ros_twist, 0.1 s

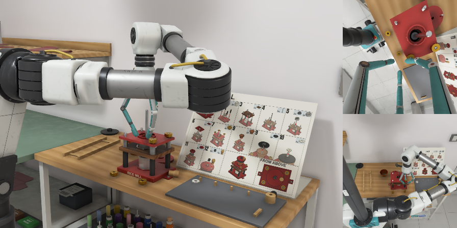R 339 -285 165, -3 -2 -100, 52 -85 1, 36, tips 0 -25 199, 22 12 200, -21 12 199. Base. Camera -531 -906 471, 83 50 -22, 52 -85 2

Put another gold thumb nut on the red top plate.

twist: {linear: {x: -0.015, y: 0.003, z: -0.077}, angular: {x: 0.04, y: -0.01, z: 1.56}}
gripper: {position: 0.036}
thumb: {thumb_x: 0.000, thumb_y: 0.000, thumb_z: 0.000}
index: {index_x: 0.000, index_y: 0.000, index_z: 0.000}
middle: {middle_x: 0.000, middle_y: 0.000, middle_z: 0.000}
cmd_vel: {linear: {x: 0.000, y: 0.000}, angular: {z: 0.00}}
